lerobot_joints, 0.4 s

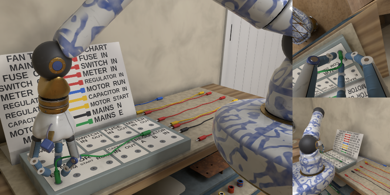R joints -42 55 25 84 -35 45 53, 367 468 93, 10 3 -99, 87 48 10, 26, tips 0 -22 147, 18 10 147, -18 10 147. Torso joints 591. Base. Camera -195 664 461, 73 -60 -34, -63 -77 0
{"j1.pos": -42.5, "j2.pos": 54.9, "j3.pos": 24.9, "j4.pos": 83.8, "j5.pos": -35.3, "j6.pos": 44.6, "j7.pos": 53.4, "grip.pos": 18, "thumb_x.pos": 0.0, "thumb_y.pos": -21.8, "thumb_z.pos": 146.8, "index_x.pos": 18.0, "index_y.pos": 10.3, "index_z.pos": 146.8, "middle_x.pos": -18.0, "middle_y.pos": 10.4, "middle_z.pos": 146.7, "t1.pos": 591.1, "forward.pos": 0.0, "left.pos": 0.0, "turn_left.pos": 0.0}

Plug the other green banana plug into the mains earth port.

{"j1.pos": -42.5, "j2.pos": 52.5, "j3.pos": 26.4, "j4.pos": 81.3, "j5.pos": -33.3, "j6.pos": 49.4, "j7.pos": 51.7, "grip.pos": 19, "thumb_x.pos": 0.0, "thumb_y.pos": -21.3, "thumb_z.pos": 147.1, "index_x.pos": 18.3, "index_y.pos": 10.7, "index_z.pos": 146.5, "middle_x.pos": -18.2, "middle_y.pos": 10.8, "middle_z.pos": 146.6, "t1.pos": 591.4, "forward.pos": -0.1, "left.pos": -0.1, "turn_left.pos": 0.0}
